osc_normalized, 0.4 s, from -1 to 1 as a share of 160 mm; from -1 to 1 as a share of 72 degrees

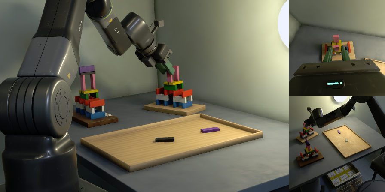R 725 359 945, 70 11 -71, 16 -99 0, 27. Camera -334 -836 1194, 61 76 -20, 77 -63 -5

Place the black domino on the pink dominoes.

[-0.161, -0.166, 0.172, -0.004, 0.033, -0.074, 0.50]
